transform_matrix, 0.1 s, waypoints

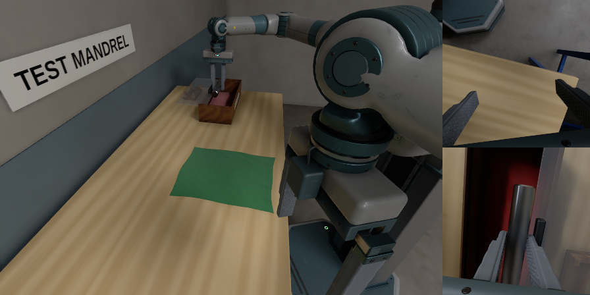R 447 -596 101, 0 0 -100, 92 -38 0, 32. L 497 314 210, 0 0 -100, 0 100 0, 128. Base. Camera 654 478 519, -17 -80 -58, -98 20 0
right matrix: 0.382 0.924 -0.002 0.447 0.924 -0.382 0.001 -0.596 0.000 -0.002 -1.000 0.101; gripper: 0.032
left matrix: -1.000 0.000 -0.002 0.497 0.000 1.000 0.002 0.314 0.002 0.002 -1.000 0.210; gripper: 0.128
base: 0.000 0.000 0.000

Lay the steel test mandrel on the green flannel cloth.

right matrix: 0.385 0.923 0.001 0.445 0.923 -0.385 0.003 -0.589 0.003 -0.001 -1.000 0.116; gripper: 0.000
left matrix: -1.000 0.000 -0.001 0.497 0.000 1.000 0.001 0.315 0.001 0.001 -1.000 0.210
base: 0.000 0.000 -0.001
